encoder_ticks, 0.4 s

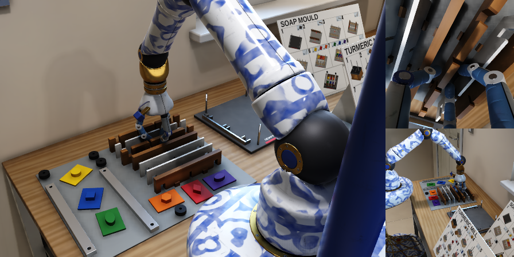R joints 10 50 -7 89 7 42 -9, 562 -131 47, -1 0 -100, 98 -19 -1, 31, tips 0 -23 147, 21 12 147, -20 12 146. Torso joints 507. Base. Camera -131 470 662, 57 -62 -54, -73 -68 1
2162,2615,1972,3060,2133,2527,1947,31,0,-23,147,21,12,147,-20,12,146,507,0,0,2048

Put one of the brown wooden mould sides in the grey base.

2162,2615,1972,3060,2133,2527,1947,17,0,-15,147,15,9,147,-15,9,146,507,0,0,2048
